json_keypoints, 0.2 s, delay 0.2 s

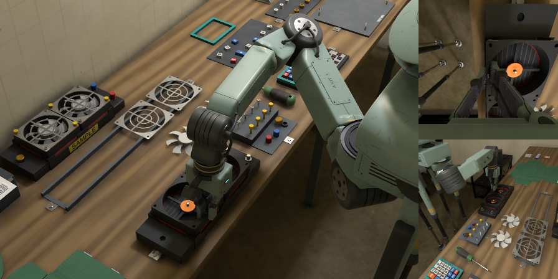R 493 173 65, 1 0 -100, 100 7 1, 8. Base. Camera 20 813 1025, 43 -59 -68, -80 -60 1
{"arm": {"points": [492.5, 172.8, 184.9, 479.5, 171.6, 64.8, 507.0, 173.4, 65.0]}, "base": [0.0, 0.0, 0.000]}

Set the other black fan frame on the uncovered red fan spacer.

{"arm": {"points": [492.4, 173.9, 182.8, 483.0, 173.3, 62.7, 503.0, 174.6, 62.8]}, "base": [-0.1, -0.1, 0.000]}
